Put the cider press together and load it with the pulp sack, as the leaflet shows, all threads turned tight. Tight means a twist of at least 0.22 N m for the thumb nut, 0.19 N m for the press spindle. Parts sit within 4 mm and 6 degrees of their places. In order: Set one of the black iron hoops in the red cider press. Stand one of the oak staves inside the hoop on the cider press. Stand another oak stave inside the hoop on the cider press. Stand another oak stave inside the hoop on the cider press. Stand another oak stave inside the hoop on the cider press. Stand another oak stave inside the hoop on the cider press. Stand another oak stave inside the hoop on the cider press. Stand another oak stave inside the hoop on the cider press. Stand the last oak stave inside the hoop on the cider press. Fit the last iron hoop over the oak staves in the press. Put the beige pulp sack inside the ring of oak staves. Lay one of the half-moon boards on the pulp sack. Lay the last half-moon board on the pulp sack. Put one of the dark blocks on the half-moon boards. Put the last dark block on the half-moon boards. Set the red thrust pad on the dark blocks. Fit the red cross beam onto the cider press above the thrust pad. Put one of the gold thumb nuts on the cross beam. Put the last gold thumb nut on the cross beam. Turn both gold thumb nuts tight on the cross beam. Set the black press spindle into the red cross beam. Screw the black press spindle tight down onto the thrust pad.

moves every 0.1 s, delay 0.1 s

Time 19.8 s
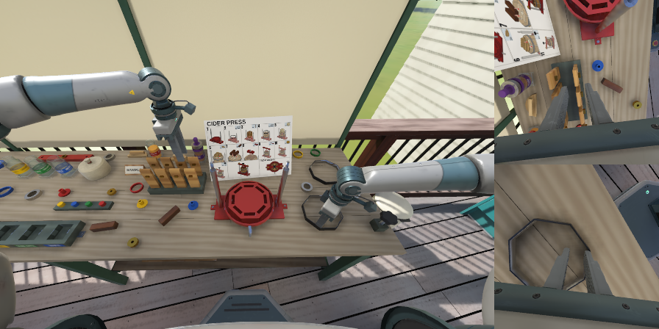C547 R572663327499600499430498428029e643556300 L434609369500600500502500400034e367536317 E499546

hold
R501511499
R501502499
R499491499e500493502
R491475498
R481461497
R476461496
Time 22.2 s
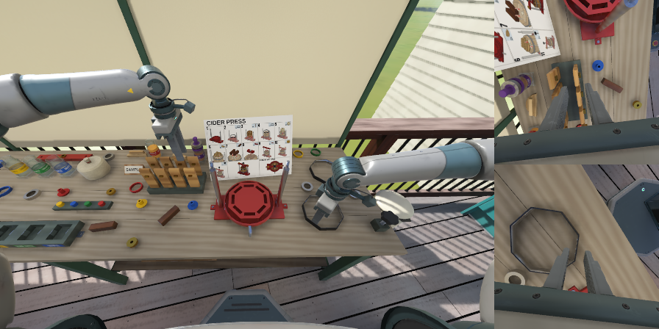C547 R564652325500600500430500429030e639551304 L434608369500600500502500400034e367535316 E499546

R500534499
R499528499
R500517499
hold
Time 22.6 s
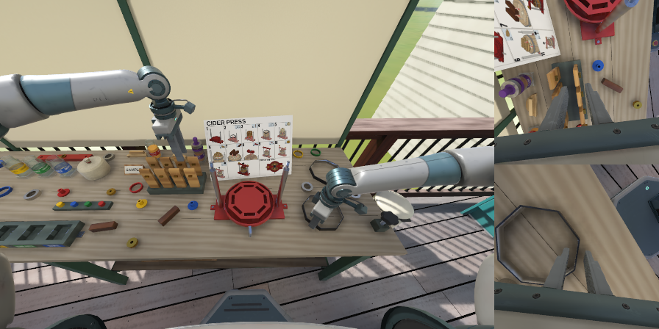C547 R564663325500600500430500429030e637557306 L434609369500600500502500400034e367535316 E499546

hold
R499500499
hold
hold
R500499499500500500470
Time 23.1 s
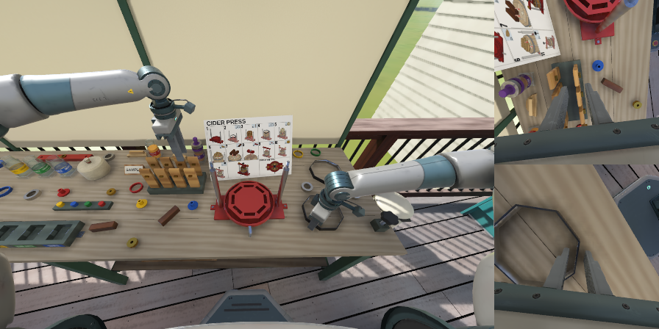C547 R564665325500600500430500429030e637558306 L434608369500600500502500400034e367535316 E499546

hold
R500499499
hold
R500494500
R499485500
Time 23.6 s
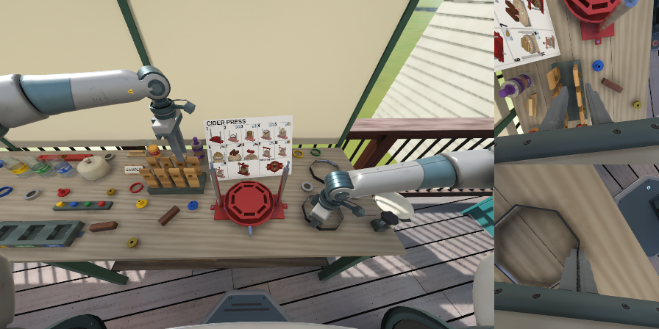C547 R564665325500600500430500429003e637558306 L434608369500600500502500400034e367535316 E499546

R499468500
R499447499
R500430499e509462489
R500420499e509455487
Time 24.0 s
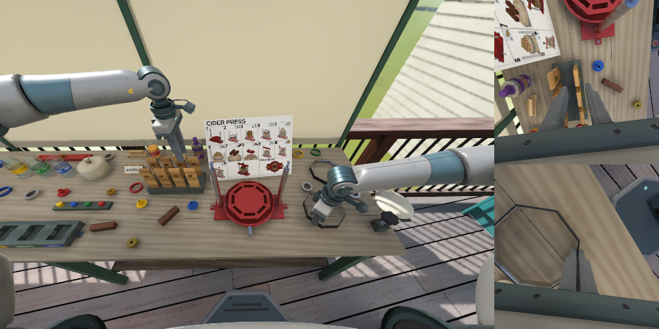C547 R564658325500600500430500429003e638554305 L434609368500600500502500400034e366535316 E499546

R500416499e508454486
R500415499e506456485
R500415499e506457484
R500415499e503458485
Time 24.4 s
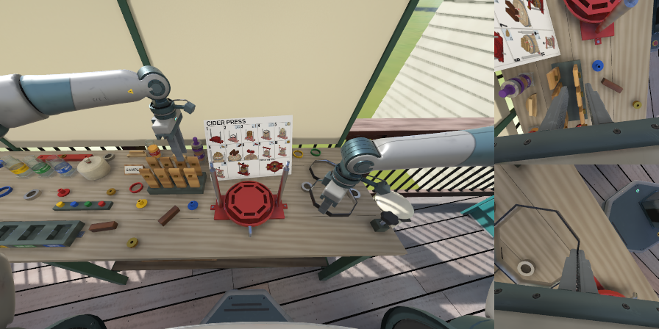C547 R564632325500600500430500429003e641540300 L434608369500600500502500400034e366535316 E499546

R500415499e501459485
R499415498e499460486
R493417498500498500500e493461492
R483421499500494500500e485459501
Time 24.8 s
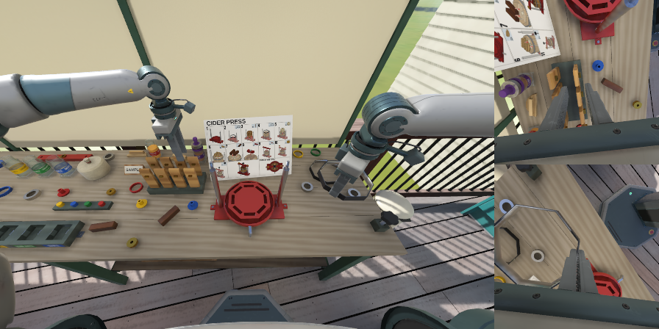C547 R564605325500600500430500429003e643527294 L434608369500600500502500400034e366535316 E499546

R465436500500488500500e471459518
R445459501500481499500e455462537
R428479501500476499500e441467551
R419491501501473500500e430475557
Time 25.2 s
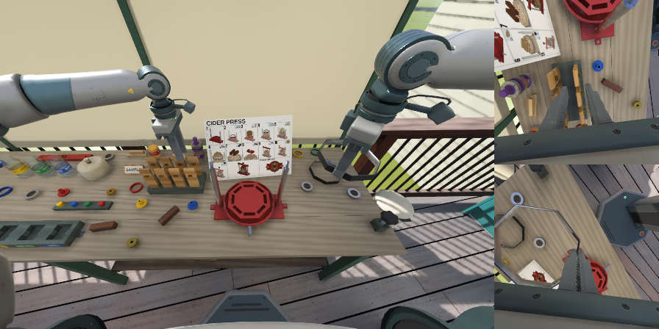C547 R555584325500600500438499422003e635514297 L434608369500600500502500400034e366535316 E499546

R416495501501472500500e427479555
R416496500501471501500e423484551
R416496500501471501500e421488546
R416497500501471501500e419492541
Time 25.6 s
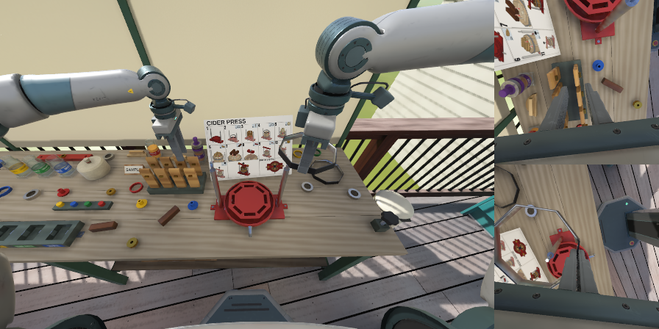C547 R530581326501600499465500407003e613506315 L434608369500600500502500400034e367535316 E499546

R423508501501474501500e424502537
R436527501501479501500e435515533
R456549501501485501500e453529530
R477567500e470539526
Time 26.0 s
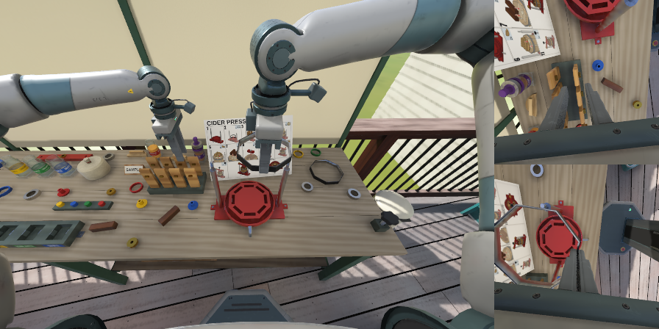C547 R505583327501600499494500400003e589505328 L434609369500600500502500400034e367535316 E499546

R492577500e483545523
R499582499e489550521
R502583499e490554519
R501583499e490557518
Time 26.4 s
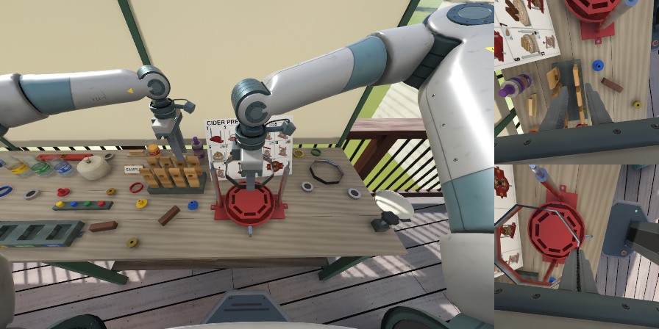C547 R499603327500600500501500400003e580517335 L434608368500600500502500400034e367535316 E499546

R501579499e491556515
R501571499e490551511
R502558499e492542507
R502542499e494530504
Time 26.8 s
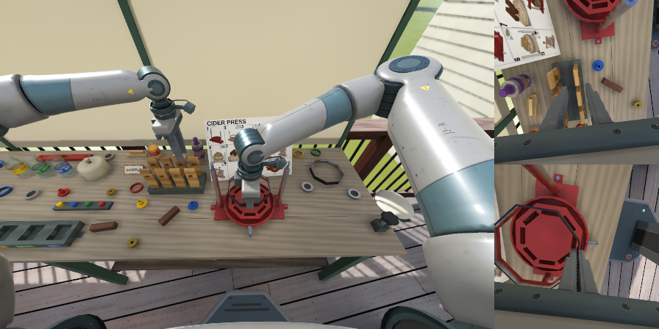C547 R498633327500600499501499400003e577535341 L434609368500600500502500400034e367535316 E499546

R502525499
R501512499
hold
hold
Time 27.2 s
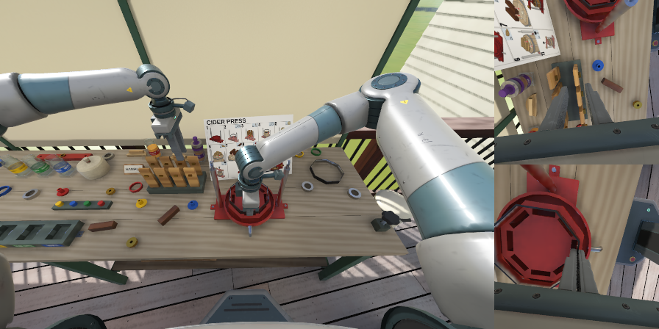C547 R499643327500600500501500400003e575542342 L434608368500600500502500400034e367535316 E499546

hold
R501498499
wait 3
R502497499
hold
hold
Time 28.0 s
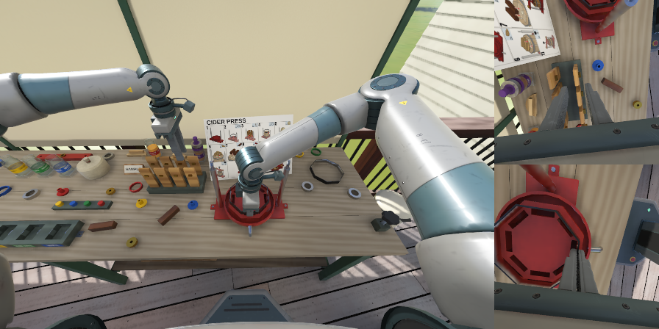C547 R499643327500600500501500400003e575542342 L434608368500600500502500400034e367535316 E499546

hold
hold
R501503499502500500500
R502508498
R502512498
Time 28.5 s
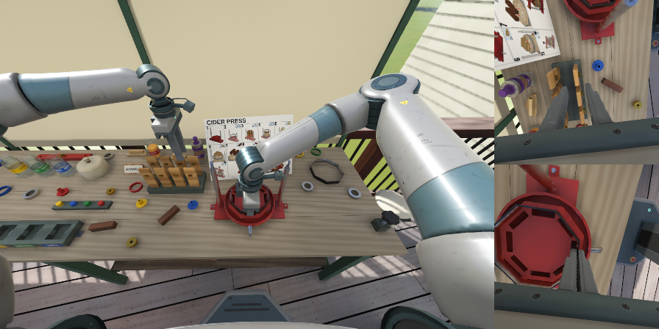C547 R499643327500600500501500400003e575542342 L434608368500600500502500400034e367535316 E499546

R502512498
R501508499
hold
hold
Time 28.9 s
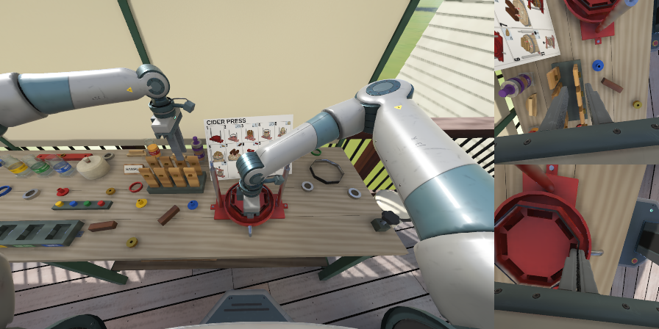C547 R499647326500600501501501400003e575545342 L434608368500600500502500400034e367535316 E499546

hold
R501499499
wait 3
R501499499500500500511
R501500499
hold
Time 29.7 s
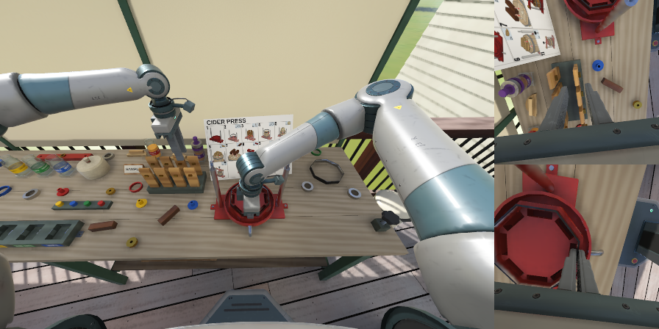C547 R499647326500600501501501400014e575545342 L434608368500600500502500400034e367535316 E499546

hold
R500500499 L502498499
L504497500
R500496499 L506504500500501500500
R501487499 L505522500
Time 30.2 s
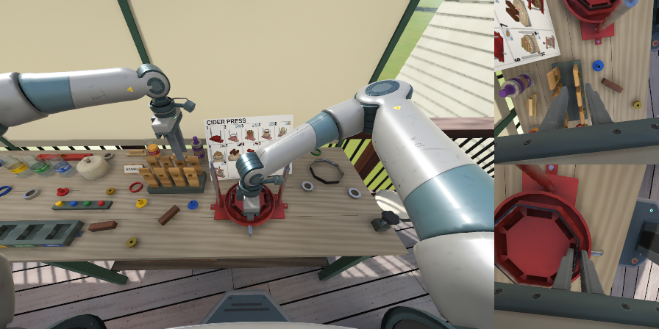C547 R499648326500600501501501400014e575546342 L434607369500600500502500400034e367535316 E499546

R501472499 L504537499
R501452499 L502539499
R505436498 L501529498
R516429495500503500500e526449486 L501515498
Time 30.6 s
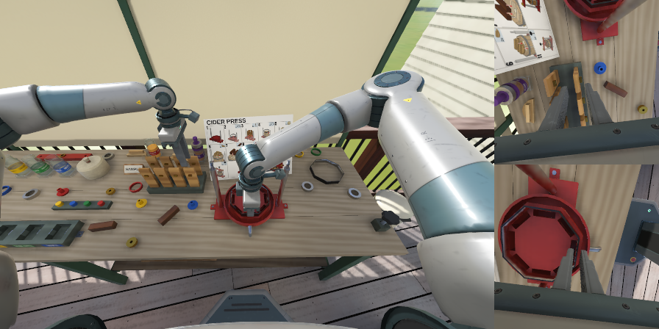C547 R499638326500600501501501400014e576541341 L435618369500600500501500400034e368540317 E499546

R533436491500507500504e541455481
R553457487500512500500e557468476
R568480486500515500500e571487472
R577500492499517500500e580501467
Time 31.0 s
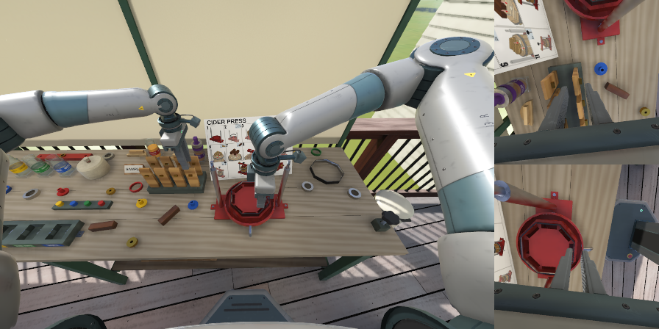C547 R510619324500600502493502400018e587526336 L435620369500600500501500400034e368542318 E499546

R579510502499517500504 L501500500
R575514518499517500500
R570515532500516500500
R564515546500515499500 L500499499
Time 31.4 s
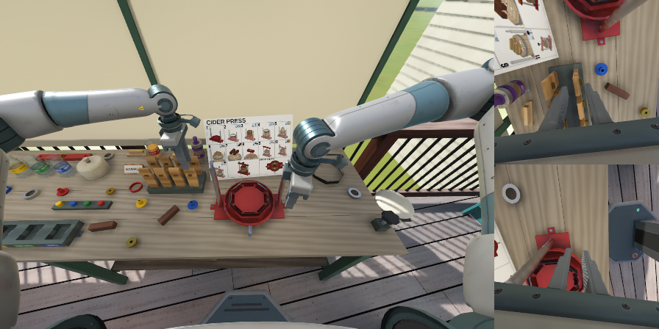C547 R534622326499600501474500403022e612527324 L435620369500600500501500400034e367542318 E499546

R559515554500514499503
R557514558500513499500e528514478
R555514560500513499500e520512484
R555514560500513499500e515511488
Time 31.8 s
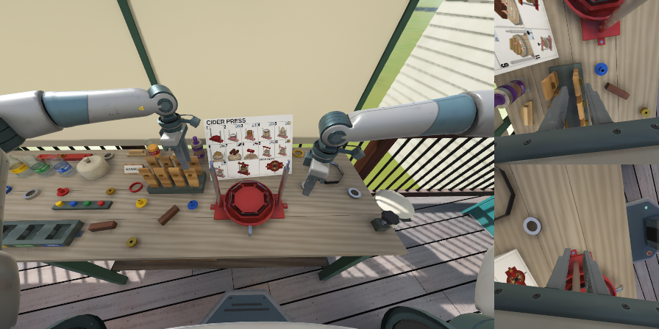C547 R553627343499600500459500409025e628534314 L435620369500600500501500400034e367542318 E499546

R555514561501513499503e511512492
R555514561501513500500e505512497
R554514561501513500500
R554516560501513499500
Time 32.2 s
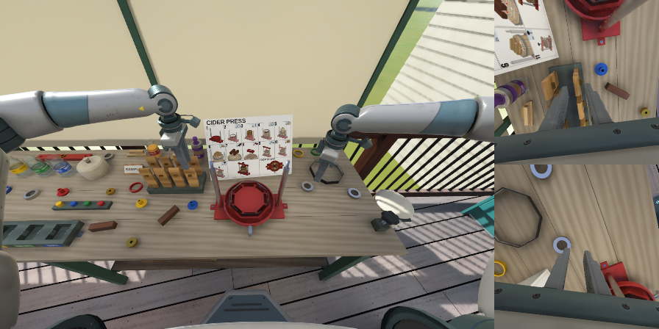C547 R571632362499600499446499416028e633537310 L435621369500600500501500400034e367542318 E499546

R549520556501511499500
R539530544501509499500
R526536531501506499500
R513534517e489517512
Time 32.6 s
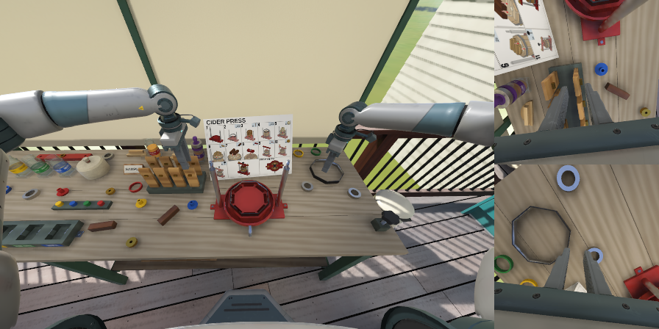C547 R587639379499600499436499423028e632542311 L435620369500600500501500400034e367542318 E499546

R504525508
R500513502
hold
R499501500501500500500
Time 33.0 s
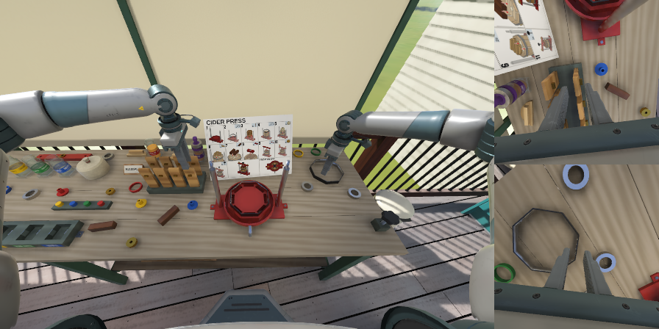C547 R589648382500600499435499424028e629547314 L435620369500600500501500400034e367542317 E499546

hold
R499499499
hold
L499504499
L499511498
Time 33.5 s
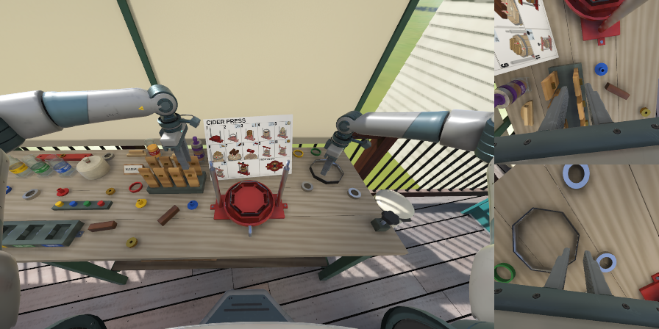C547 R589648382500600500435500424028e629547314 L435621369500600500501500400034e367542318 E499546

L499520498
L499527498
L499526499
L499522499e504510504
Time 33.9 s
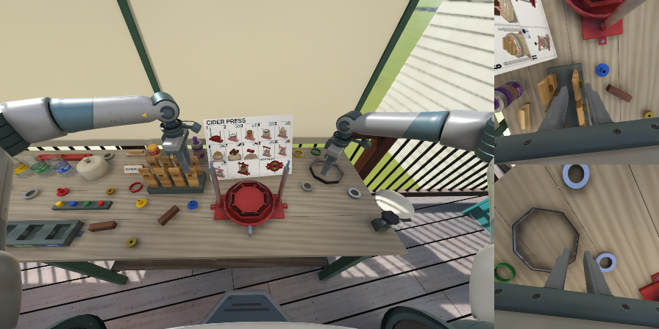C547 R589648382500600500435500424028e629547314 L435626369500600500501500400034e367545318 E499546

L499514499
hold
L500502498500500500500
hold
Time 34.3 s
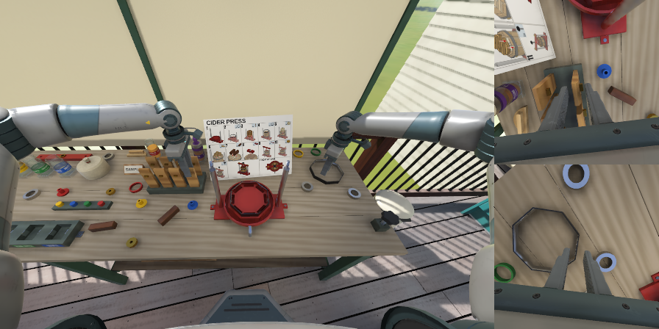C547 R589648382500600500435500424028e629547314 L435632369500600500501500400034e368547318 E499546

hold
L500499499500500500466
hold
hold
hold
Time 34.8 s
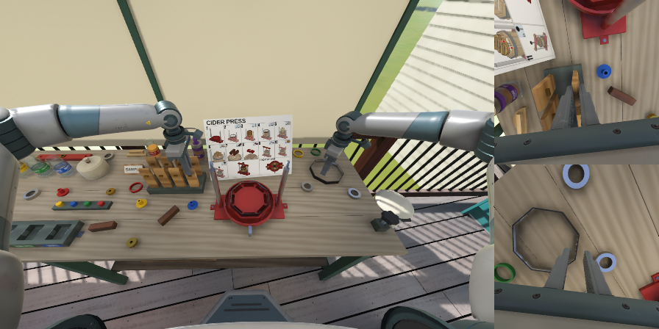C547 R589648382500600500435500424028e629547314 L435632368500600500501500400011e368547318 E499546

L500496499
L500487499
L500472499
L499451499
L506438498500496500500
